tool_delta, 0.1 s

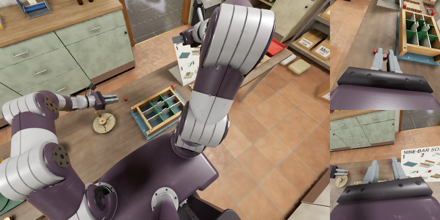R 63 382 572, -52 57 64, 78 0 63, 40. L -291 660 422, 68 56 48, 57 1 -82, 16. Base. Camera 775, 0 88 47, 100 0 0

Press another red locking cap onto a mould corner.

R500500500 L536547518499501500484 B500500500
